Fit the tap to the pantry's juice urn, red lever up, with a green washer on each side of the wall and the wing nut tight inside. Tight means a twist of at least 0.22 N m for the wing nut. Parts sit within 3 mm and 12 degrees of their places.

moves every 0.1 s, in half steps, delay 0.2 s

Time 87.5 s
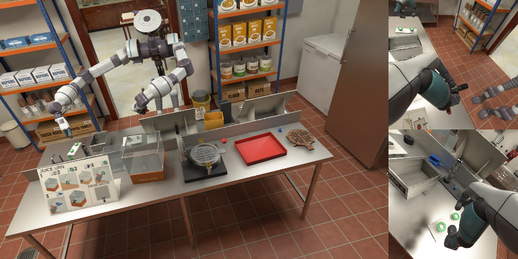C537 R217769618500600500550500413028t524525633i525592635m508554593e227698746 L365744656521575563597475498010t523464652i523422654m509444578e462679690

R500508500 L505472491511462497500t503477493i504523492m500500501
R502510501 L505474491515464498500
R502508501 L505474491516464500500
R500506500 L505472489516464500500t502480494i503520493e540490513
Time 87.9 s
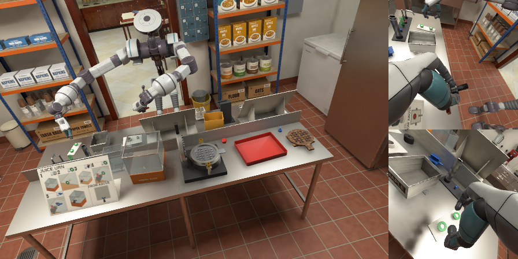C537 R217771618500600500550500413028t524525633i525592635m508554593e228699746 L365739654505570572593471521009t522463653i524423654m509444578e470676692

R498508499 L505474491515464500500t502484496i502517495m500500499e542486513
R500506500 L505472491515464500500t502485496i502515495e543488516
R500508500 L506476493516464500500t501491498i501509497e549504519
R500506500 L506472491516464502500t502488497i502512496e549512519
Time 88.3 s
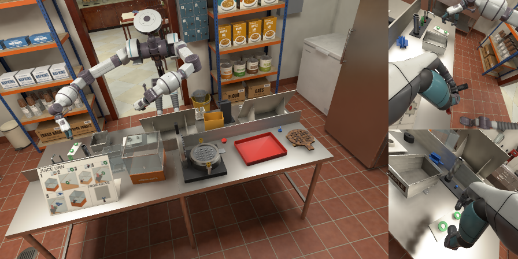C537 R217772618500600500550500413028t524525633i525592635m508554593e228700746 L365733653489562578587468538009t522463653i523423654m509444579e477674694

R500508500 L506474493516464500500t502486497i502515496e548508521
R500508500 L504472493516464500500t503483495i503517495m500500501e544494520
R498506499 L504472493516464500500t502480494i503520493e540484519
R499508502 L505474495516464502500t502482495i503518494
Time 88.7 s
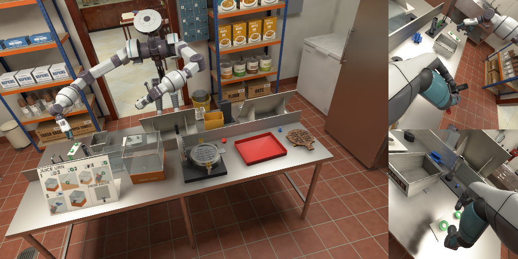C537 R217774618500600500550500413028t524525633i525592635m508554593e228700746 L366727651466552579573462557010t522464653i523422654m509444578e487675698

R500506500 L503474495519466505500t501490498i501511497m500499499e542502522
R500508500 L506474493521468508500t501491498i501509498e538520521
R501508498 L506478493523470508500e537522522
R501508498 L504474493522468510500m500500501
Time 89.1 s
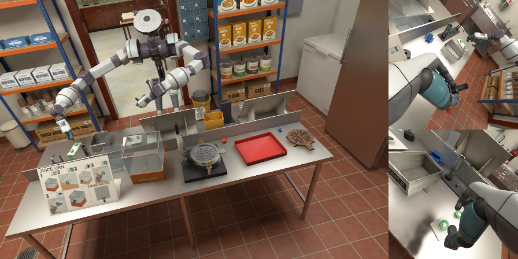C537 R217775618500600500550500413028t524525633i525592635m508554593e228701746 L365721650447541574559455567010t522464653i523422654m509444578e495673702

R500508500 L503474495522468510500e536512522
R499508502 L503476497522468510500t502489497i502511496e537520524
R500506500498500499500 L505474497523470508500t501491498i501510497e535512524
R502508501 L505474497523470508500e533498523
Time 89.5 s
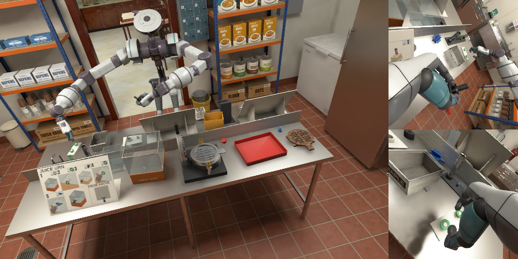C537 R217777618500600500550500413028t524525633i525592635m508554593e229702745 L366715648429526565547448571011t522464653i523422655m509444578e502676707

R500510500 L503474497522468510500e533486523
R500508500 L501476498522468510500
R500508500 L502476499522468510500e528488520
R500506500 L502474499521470508500e524492519
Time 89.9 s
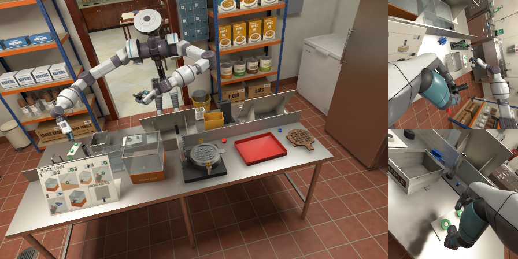C537 R217778618500600499550499413028t524525633i525592635m508554593e229702745 L366709647415512551534439571011t522464653i523422654m509444579e509677711

L502484499513482506500
R500500500
hold
L498502499500500500500
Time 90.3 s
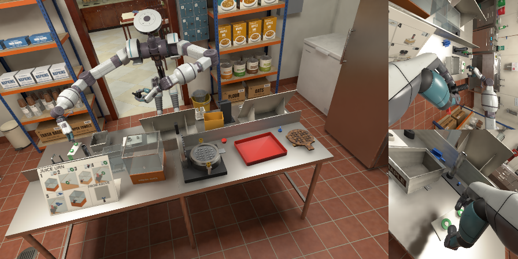C537 R217779618500600499550499413028t524525633i525592635m508554593e229703745 L366704646407502538526432569011t522464653i523422654m509444579e514675715

hold
hold
R500518500
R499536498502500501500
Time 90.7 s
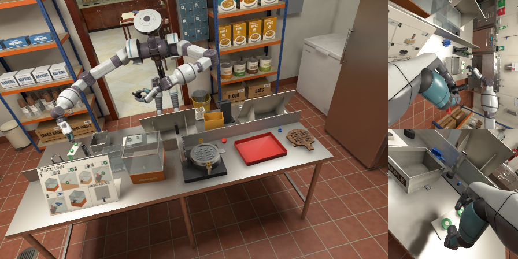C537 R217779618500600499550499413028t524525633i525592635m508554593e229703745 L365705646407502537526432569011t522464653i523422654m509444579e513675715

R499546498
R499538498
R500534500499502502500
R499528502e503504497
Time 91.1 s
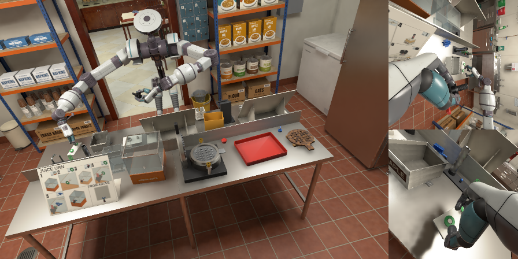C537 R216786618500600500550500413028t524525633i525592635m508554593e231706743 L365705646407502537526432569011t522464653i523422654m509444579e514675715

R499516502
hold
hold
hold
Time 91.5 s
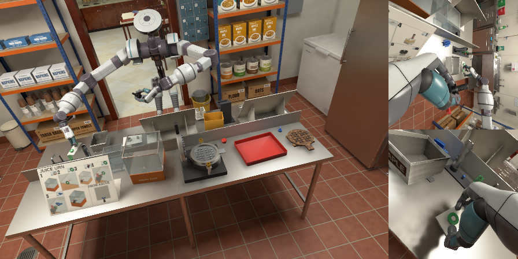C537 R216790618500600500549500413028t524525633i525592635m508554593e232707742 L366705646407502538526432569011t522464653i523422654m509444579e513675715

hold
R500502500t500504500i500497500
R500504500t500505500i500495500
Rt500505500
Rt500503500i500495501
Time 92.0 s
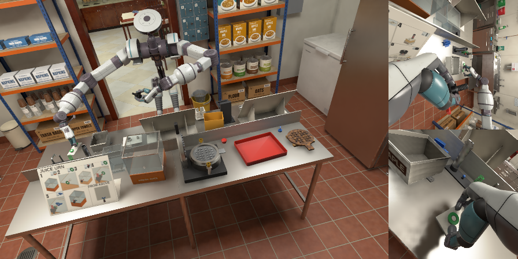C537 R216791618499600500549500413025t524526633i525590635m508554593e232707742 L365705646407502538526432569011t522464653i523422654m509444579e513675715

Rt500502500i500495501
Rt500502500i501495500
Rt500502500i501494500
Rt500503500i501494500
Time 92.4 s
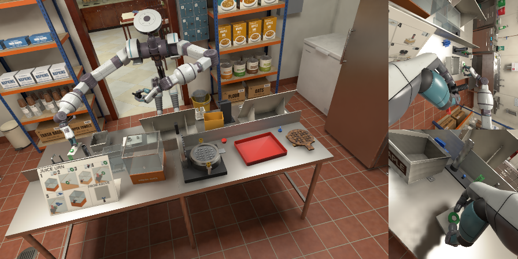C537 R216791618499600500549500413018t524531633i525584636m508554593e232707742 L365705646407502538526432569011t522464653i523422654m509444579e513675715

Rt500503500i500495500
Rt500500499i500499499
Rt500502498i500497498m500500497
Rm500499496
Rt500503499i501496498
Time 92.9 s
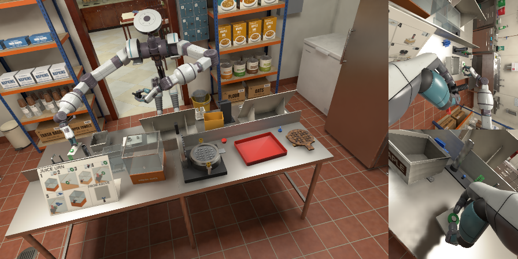C537 R217791618499600500549500413014t524532634i526580636m508554593e232707742 L366705646407502538526432569011t522464653i523422654m509444579e513675715

Rm500500496
Rm500500496
R500498500m500500496
R500494500m500500496
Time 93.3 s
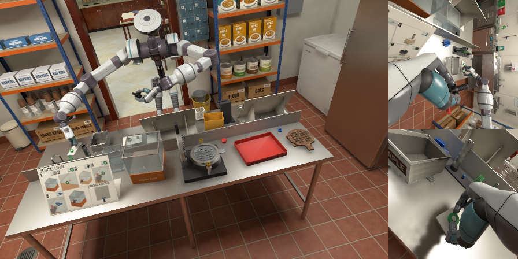C537 R216791618499600500549500413014t524533634i526580636m508554589e232707742 L365705646407502538526432569011t522464653i523422654m509444579e513675715

R500486500
R500476500
R500464500m500501498
R504450501
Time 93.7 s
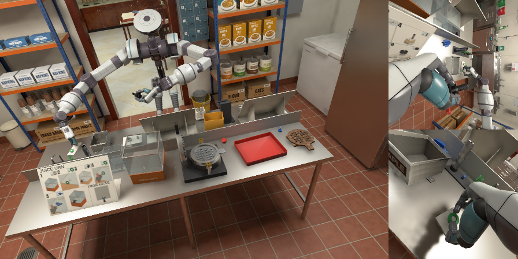C537 R217790618499600500549500413014t524533634i526580636m509554583e232707743 L365705646407502538526432569011t522464653i523422654m509444579e513675715

R510434501501498498500
R516418500501496496500
R527408501502494492500
R539404502501494490500e485464510
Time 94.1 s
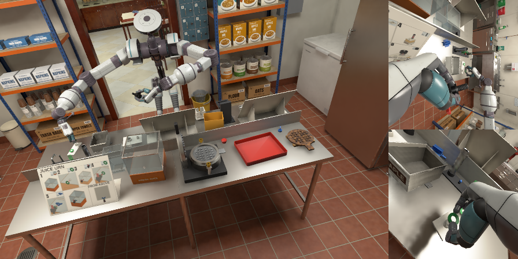C537 R217780618500600500549500413014t524533634i526580636m509555582e229703745 L365705646407502538526432569011t522464653i523422654m509444579e513675715

R547400502501492490500e485464510
R555400502501492490500e487468509
R564406502503492490500e492474506
R570408500503492490500
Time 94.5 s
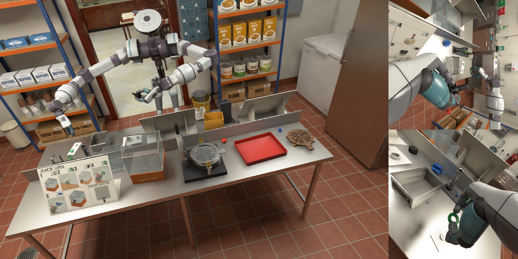C537 R225761618505600500553498415014t524533634i526580636m509555582e226696748 L365705646407502538526432569011t522464653i523422654m509444579e513675715

R574412501501492490500
R578414504501492490500
R579416505501492490500
R584420504503492490500
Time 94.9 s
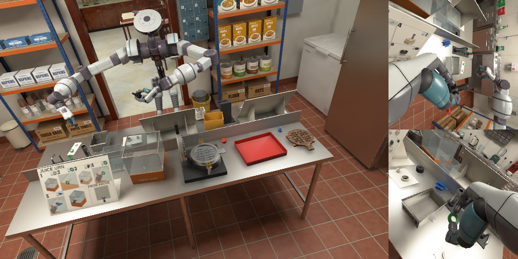C537 R239742619511599501557495418014t525533634i526580636m509555582e225691749 L366705646407502538526432569011t522464653i523422654m509444579e514675715

R586422504503492488500
R588422503501492488500e504482485
R590428505501492490500e505486489
R590428505501494490500e507488483
